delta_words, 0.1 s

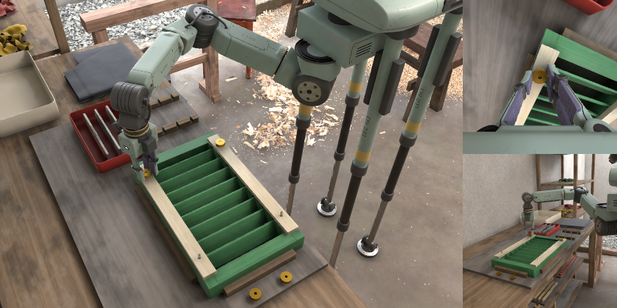R -235 879 820, 0 100 0, 60 0 80, 25. Base. Camera 981, 0 71 71, 100 0 0

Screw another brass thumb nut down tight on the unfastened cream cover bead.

R left 1 cw 30 close 25 B500500500
